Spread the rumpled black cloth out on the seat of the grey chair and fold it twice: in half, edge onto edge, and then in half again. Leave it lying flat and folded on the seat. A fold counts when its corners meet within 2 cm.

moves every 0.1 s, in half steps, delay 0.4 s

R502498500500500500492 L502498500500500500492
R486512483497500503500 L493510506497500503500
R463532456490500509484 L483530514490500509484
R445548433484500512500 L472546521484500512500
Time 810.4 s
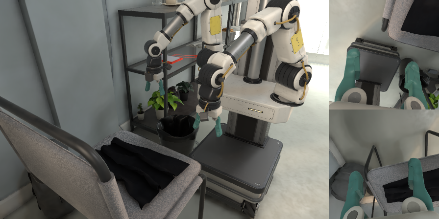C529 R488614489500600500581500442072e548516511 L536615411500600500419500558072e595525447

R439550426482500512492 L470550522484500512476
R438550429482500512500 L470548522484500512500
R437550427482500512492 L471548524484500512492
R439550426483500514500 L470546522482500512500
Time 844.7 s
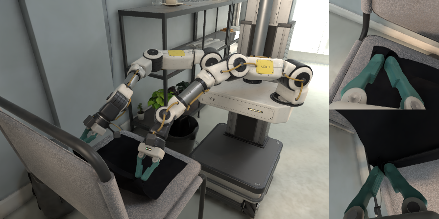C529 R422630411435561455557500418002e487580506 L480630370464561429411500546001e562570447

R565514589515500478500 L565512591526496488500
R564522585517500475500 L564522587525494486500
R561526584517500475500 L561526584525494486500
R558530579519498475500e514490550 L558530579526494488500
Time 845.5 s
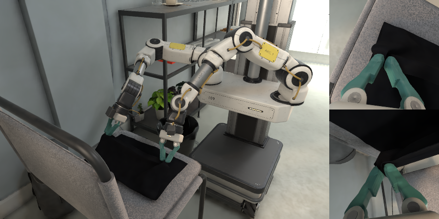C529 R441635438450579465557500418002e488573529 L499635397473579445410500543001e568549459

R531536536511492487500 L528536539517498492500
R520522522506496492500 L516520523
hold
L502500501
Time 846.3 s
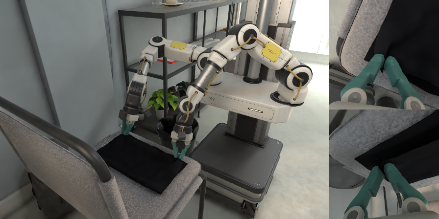C529 R454648456471593476562500422002e492573539 L512648416485593465408500539001e571545457

hold
R502500501506498509500 L500500502494500491500
R502502501512496518500e496492484 L499502504488502482500
R502502501518494522500 L501502504485502479500
R502500501515494521510 L502500501485502479510
R500498502510496514505 L504498499490502486505
R499498504505500505520 L506498499495500495520
R494496508 L512498497
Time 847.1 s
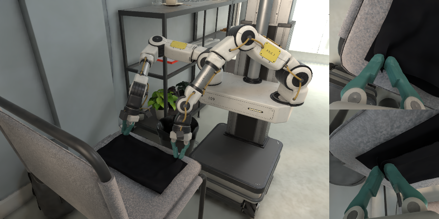C529 R455648456466592480563506423002e491572537 L512648416490592462408507540001e569547459

R493494512500500500535 L516496496500500500528
R491494513 L515496494
R493494512 L515496494
L509496496
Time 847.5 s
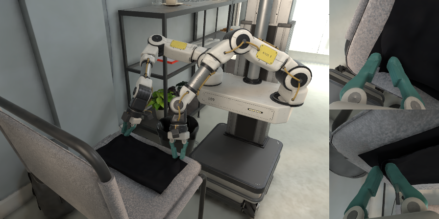C529 R454649457457589485564518425004e491570535 L512649416499590456410519540011e568551462

R500496502 L504494499500500502500
R504488501497500495500 L500488502504500507500
R504478501491500488500 L501478504509500512500
R507464502488500484500e511498528 L503464505512500516500
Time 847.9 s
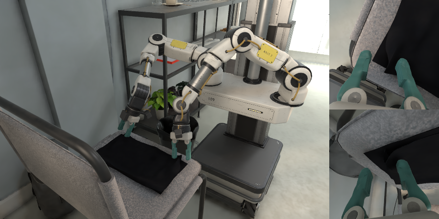C529 R452648459457589486564518425039e492569536 L515648415499590456410519540039e569549462

R507456502488500484500e511500528 L504456507510500516500
R507468502e509496519 L503468505507500511500
R502486501497500497500 L501486504
hold
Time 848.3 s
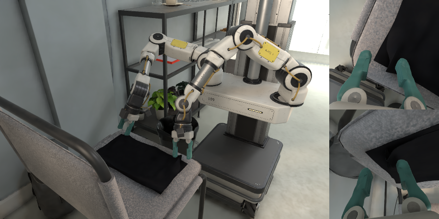C529 R453646459461591483565514425039e492569538 L515646415495591458409514540039e570546461

hold
hold
R502498501486542491500 L493498504500514500500
R502498501471584480500 L484498510500530500500
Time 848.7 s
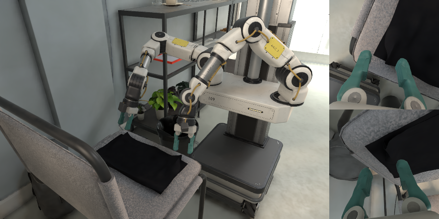C529 R454640460467592478565505424039e494568542 L516641416488592463409505541039e575540459

R502498500461608474500e498524509 L479498513500540500500
R500496500461608474500 L479498513502540500500
R500498500461608474500 L479500513502538500500
R500498502463608476500e500526508 L479500513500538502500
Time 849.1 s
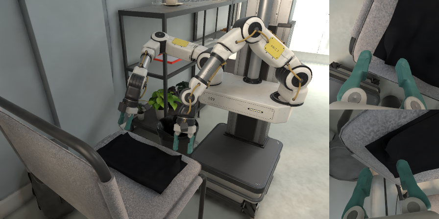C529 R453640460467592478559502419039e494568542 L515641416487592463410505543039e575540459

R502498501463608476500 L479498513500540502500
R502498500461610474500 L479498513502540500500
R501498498461610474500e500530508 L479496513502538500500
R501498496463604476500 L479500515500538502500
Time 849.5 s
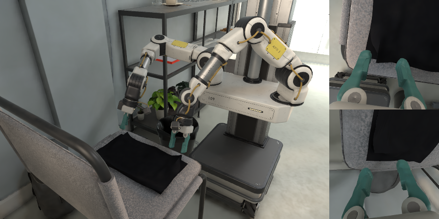C529 R453640460468592478486472405039e494572543 L510641419479592469425505566039e575539455

R503498477477578481500 L479498515500538502500
R505500452490550484500 L479500513502540500500
R505500437499534486500 L480500513502540500500
R505500435501530487503 L480498513502538500500
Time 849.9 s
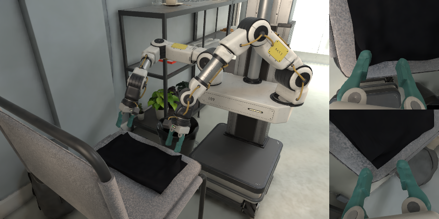C529 R453640460468592478422461451039e494578545 L506641422471593476446505584039e576539450

R505498437499528488500e479516429 L481498515502538501500
R505498437499528488500 L479498513500538502500
R505500437499530488500 L479500515500538502500
R507500435499530488500 L479498515500538500500
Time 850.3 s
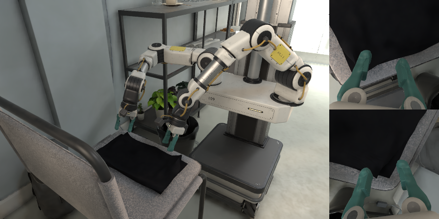C529 R454641453471594481406468490039e490581536 L501641424466593484467504594039e577541443

R505500437499530488500 L481498515502538500500
R505498437499530488500 L481498515502540500500
R505498437499530486500 L481498515502540501500
R507498435499528486500 L480498513500538502500
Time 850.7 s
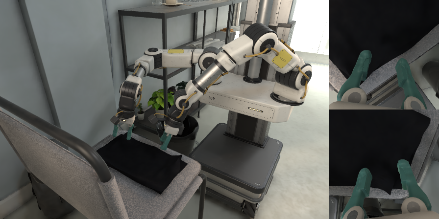C529 R454641439477597488403479512042e486583521 L496641427463593495497504600039e577544436

R505500435499528488500 L480498513500538502500
R505500437499530488500 L483498514502538500500
R505498437499530488500 L483498514502538500500
R506498441499528488500 L482498512500536502500
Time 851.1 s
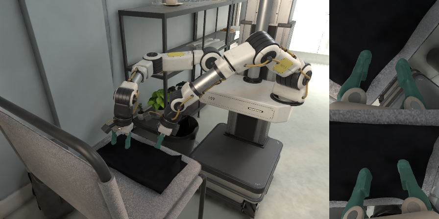C529 R455641426485598492406488533042e487584505 L492641430464593507524503597039e577550429

R505498460499518494500 L490500509500524502500
hold
hold
hold
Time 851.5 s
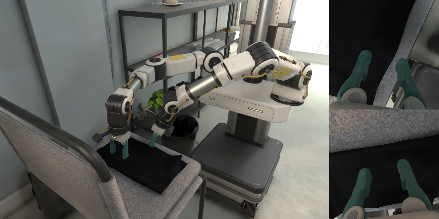C529 R456642413493600494414497552042e491586488 L488641433467593517549502587039e576557425

hold
R508534498 L481534515497500497496
R514568497 L463566525497500495500
R512572497 L467572524497500495500
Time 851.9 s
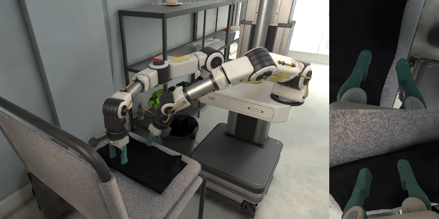C529 R457642408496600494419500558042e494586481 L487641434468593520558502581039e575560425

R506544499 L484546512
R504524501 L497524503
R502516501 L500514500
hold
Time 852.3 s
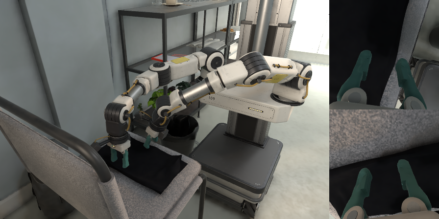C529 R458649407495600494419500558042e495589481 L483648436470593519558502581039e570566428

R500502500
L500506500
hold
R500502500500500500500
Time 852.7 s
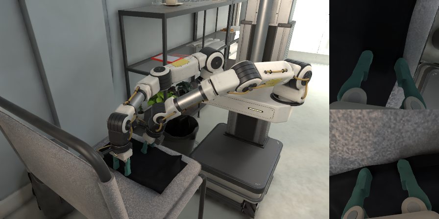C529 R459656407495600494419499558042e496592480 L481654438471594519558502581036e567572431

hold
hold
R500502500500500500490 L500506502498500500493
R500502500500500500490
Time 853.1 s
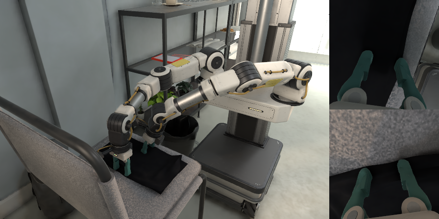C529 R459656407496600494419500558042e496592480 L481654438471594519558501581036e567573431

R500504500500500500490
hold
hold
L500504498
R502504500500500500490 L499504496498500500493
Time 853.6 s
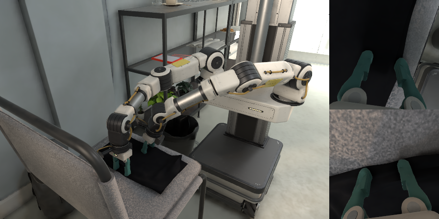C529 R458656407496600494419500558042e496593479 L481654438471594519558501581035e567573431

R502504500500500500490 L499504494
R502504501500500500490 L496504493499500502492
L496504493
R502504500500500500490 L496502493500500500492
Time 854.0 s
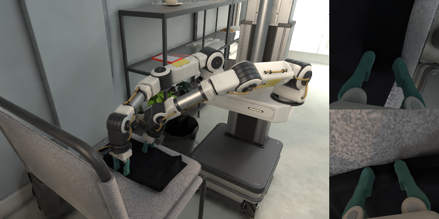C529 R458656407496600494419500558033e496593479 L481654438471594519558501581029e567573431

R502504500500500500490 L496504493500500500492
R502504500500500500490 L496502493
R502504501500500500490 L496500491
R502504501500500500490 L496502493
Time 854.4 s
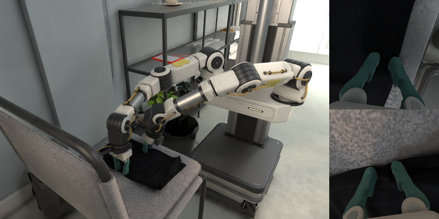C529 R458656407496600494419500558024e496593479 L480654437471594519558502581015e567574431

R502504501500500500493 L497502495
hold
L500500498
hold
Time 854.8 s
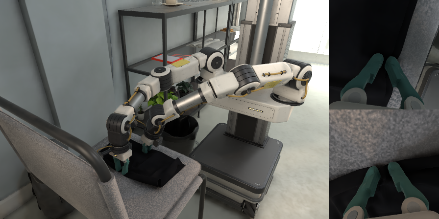C529 R458656407496600494419500558014e496593479 L479655435471594519558501581004e566576431

L500502498498500500495
hold
hold
hold
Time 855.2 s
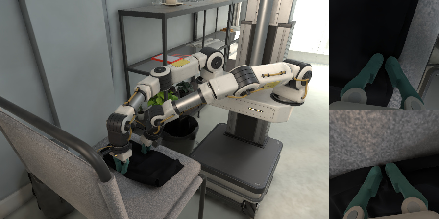C529 R458656407496600494419500558006e496593479 L478655435471594519558502581004e566577432

L502500500
hold
hold
hold
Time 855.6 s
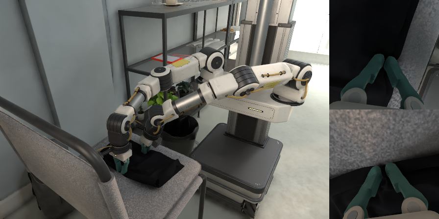C529 R458656407496600494419500558006e496593479 L478655435471594518558502581000e566577432

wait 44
L502502500
L502504501
L506504507
L511504512
L515504521
L519502526
L519502528
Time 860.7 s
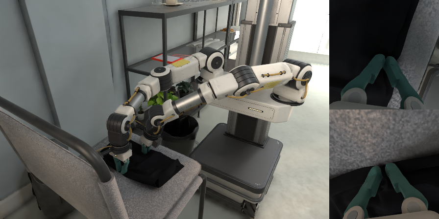C529 R458656407496600494419500558006e496593480 L478655435471594518558502581000e566577432

L519504526
L515504519
L511500512
L510486506
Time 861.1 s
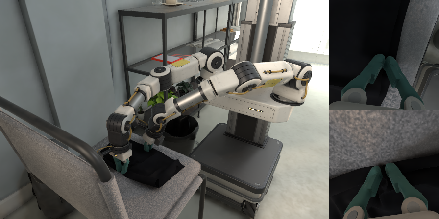C529 R458656407496600494419500558006e496593479 L481655438471594518558503581000e567573431

L508470500502500500536
L503462485505500497500
L498468476509500494500
L498482482509500494500
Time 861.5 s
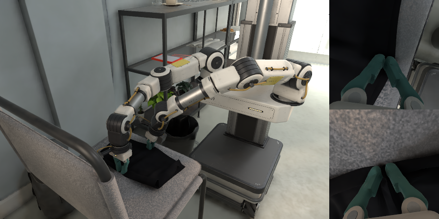C529 R458656407496600494419500558006e496593480 L483655441471594518558503581000e568569431

hold
hold
hold
hold
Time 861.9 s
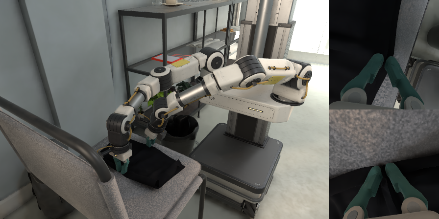C529 R458656407496600494419500558006e496593480 L483648438473594522558498581013e569567429

hold
L492512500499500502500
L485526497
L487532499
L494524501
L498516500
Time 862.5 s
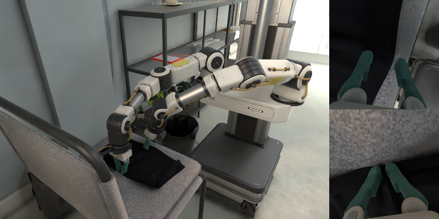C529 R458656407496600494419500558006e496593480 L483648438474594523558496581036e569569429

L500512500
hold
hold
hold
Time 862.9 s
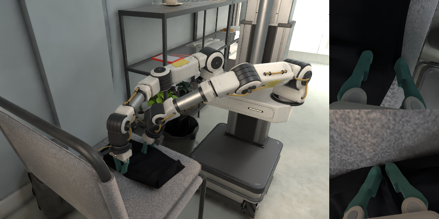C529 R458656407496600494419500558006e496593480 L481654438473594522558497581036e567574431

hold
L500506500500500500490
L500508500500500500490
L500508500498500500490
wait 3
L502506501500500500490
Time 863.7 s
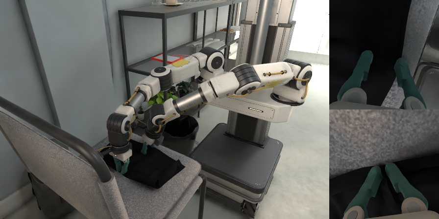C529 R458656407496600494419500558006e496593479 L480654437473594522558497582036e567575431

L502508500500500500490
L499506496
L499506494
L496506493
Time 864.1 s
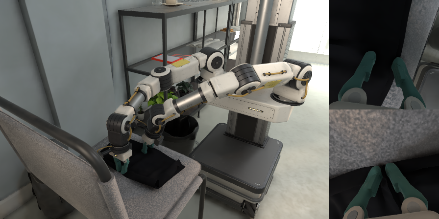C529 R458656407496600494419500558006e496593479 L480654437473594522558498582026e567575431

L496506493
L499508494
hold
hold
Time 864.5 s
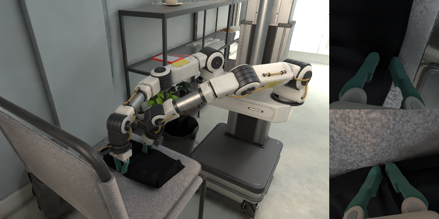C529 R458656407496600494419500558006e496593479 L480654437473594522558498582016e566576431

hold
hold
L501508498500500500492
L499508496500500500492
L499508496500500500492
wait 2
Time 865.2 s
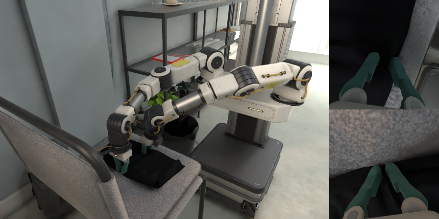C529 R458656407496600494419500558006e496593479 L479655436473594522558498582016e566577432

hold
L502506501500500498497
L501506498
L499506496
L499508494
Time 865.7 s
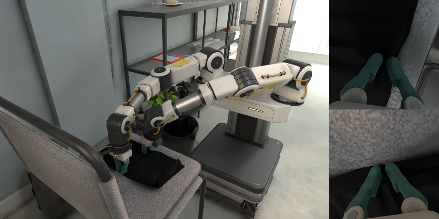C529 R458656407496600494419500558006e496593479 L479655435473594522558498582007e566578432

hold
L501508496500500500490
hold
hold
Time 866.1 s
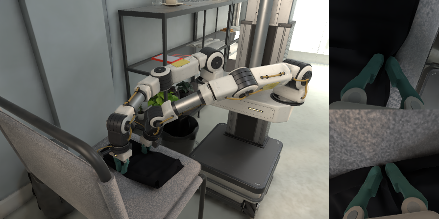C529 R458656407496600494419500558006e496593479 L478655435473594522558497582003e566579432

hold
L502508500
hold
hold
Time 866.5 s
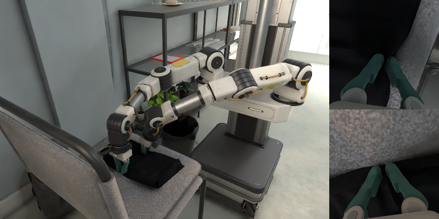C529 R458656407496600494419500558006e496593479 L478655435473594522558497582002e565580433

R500486498 L500486500493500504500
R496470499 L496466501488500509500
R494456501500500500495 L495448503482500512500e511442495
R494448508 L493442506477500516500
R494446508 L492440508476500518500
R492448508 L492444508478500518500
R495466505 L495462503486500512500
hold
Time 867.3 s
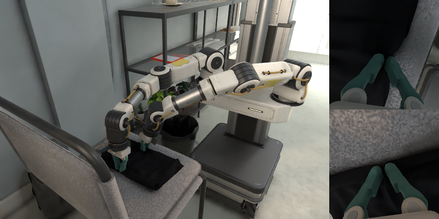C529 R457652407496600494419500558005e496591480 L477650435469594515558506582002e567572432

hold
hold
hold
hold
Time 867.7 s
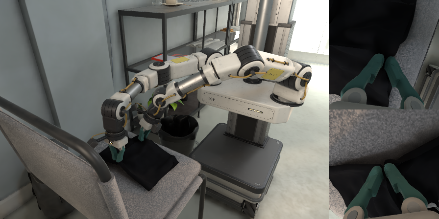C529 R456643409496600494419500558002e494587481 L475640436458591502556524579002e569560435

hold
hold
hold
hold
